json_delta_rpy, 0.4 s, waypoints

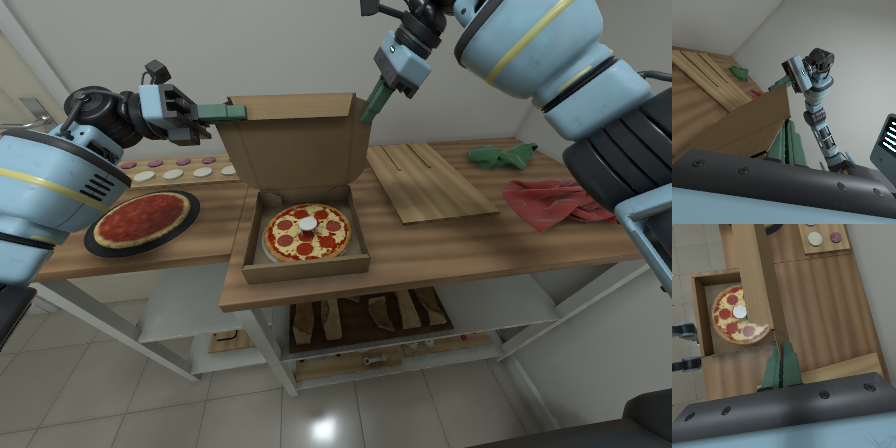R 665 -131 230, 18 45 -88, 98 0 20, 2. L 641 98 250, -1 -100 0, -79 1 61, 2. Base. Camera 216 -11 375, 72 -10 -68, -13 -99 0

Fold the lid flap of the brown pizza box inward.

{"right": {"position": {"x": 0.0, "y": -0.1, "z": 0.4}, "rotation": {"roll": -0.5, "pitch": -0.1, "yaw": -0.2}, "grip": 0.00}, "left": {"position": {"x": -10.6, "y": 4.6, "z": 15.9}, "rotation": {"roll": 0.5, "pitch": 40.1, "yaw": -0.2}, "grip": 0.27}, "base": {"forward": 0.0, "left": -0.1, "turn_left": 0.0}}
